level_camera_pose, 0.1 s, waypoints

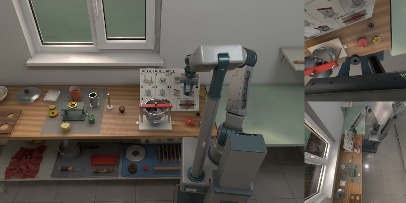R 240 1041 1255, -4 98 -18, 98 0 -22, 26. Base. Camera 1272, 1 67 75, 100 -1 0
R560760564496598482598500478026 B500500500

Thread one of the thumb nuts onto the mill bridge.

R533757555507598484590500544000
